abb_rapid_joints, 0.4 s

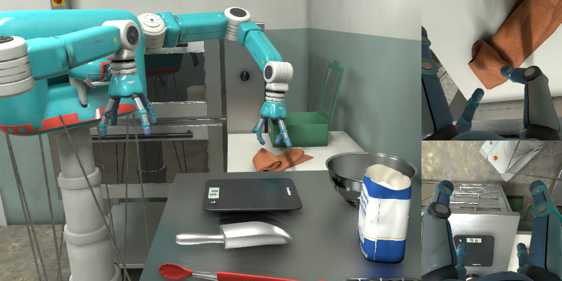R joints 82 18 -67 112 85 -98 18, 290 15 220, 0 0 -100, 0 100 0, 126, tips 0 -73 123, 72 0 123, 0 72 123, -72 0 123. L joints 50 89 -77 102 -81 59 92, 369 471 85, -3 -14 -99, 30 94 -14, 39, tips 0 26 123, 96 0 109, 0 -26 123, -94 0 110. Torso joints 562. Base. Camera 1098 -490 460, -69 66 -29, 70 71 -4
T_ROB_R: MoveAbsJ [82.0,17.9,-67.2,112.2,84.9,-97.7,18.4], vmax, fine, tool0;
T_ROB_R: g_MoveTo 126.1;
T_ROB_R: Set_thumb [0.0,-72.6,123.2];
T_ROB_R: Set_index [72.4,0.0,123.3];
T_ROB_R: Set_middle [0.0,72.4,123.3];
T_ROB_R: Set_ring [-72.4,0.0,123.3];
T_ROB_L: MoveAbsJ [50.3,89.0,-76.8,101.7,-81.4,59.0,91.9], vmax, fine, tool0;
T_ROB_L: g_MoveTo 39.2;
T_ROB_L: Set_thumb [0.0,26.2,122.9];
T_ROB_L: Set_index [95.9,0.0,108.6];
T_ROB_L: Set_middle [0.0,-26.4,122.6];
T_ROB_L: Set_ring [-94.5,0.0,110.1];
Set_torso [562.2];
Set_base [0.0,0.0,0.0];

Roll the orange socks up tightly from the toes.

T_ROB_R: Set_thumb [0.0,-72.5,123.2];
T_ROB_R: Set_index [72.3,0.0,123.3];
T_ROB_R: Set_middle [0.0,72.3,123.3];
T_ROB_L: MoveAbsJ [52.8,89.1,-77.9,109.4,-94.0,61.4,103.5], vmax, fine, tool0;
T_ROB_L: g_MoveTo 39.3;
T_ROB_L: Set_thumb [0.0,26.3,122.8];
T_ROB_L: Set_index [95.9,0.0,109.2];
T_ROB_L: Set_middle [0.0,-27.1,122.8];
T_ROB_L: Set_ring [-96.8,0.0,107.9];
Set_base [-0.1,0.0,0.0];
